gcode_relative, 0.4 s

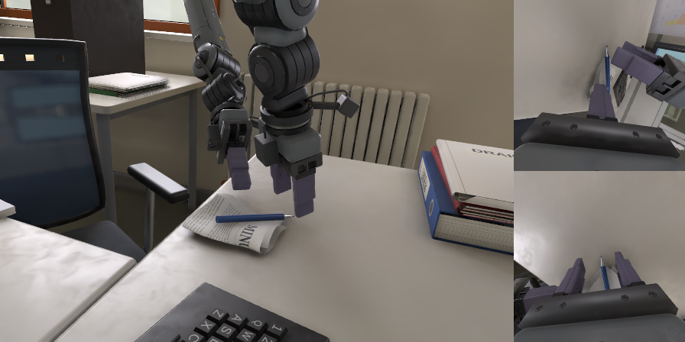R 575 -13 45, 13 26 -96, 59 -79 -13, 56. L 486 21 43, 36 -78 -51, 22 -47 86, 0. Base. Camera 599 -557 291, -14 92 -36, 98 18 7

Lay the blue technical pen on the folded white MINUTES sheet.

T1 G91 G1 X4.7 Y-5.2 Z0.9 A-1.3 B0.0 C-2.4 S28.7
T2 G91 G1 X7.9 Y-2.5 Z-1.0 A0.0 B0.0 C-3.2 S15.0
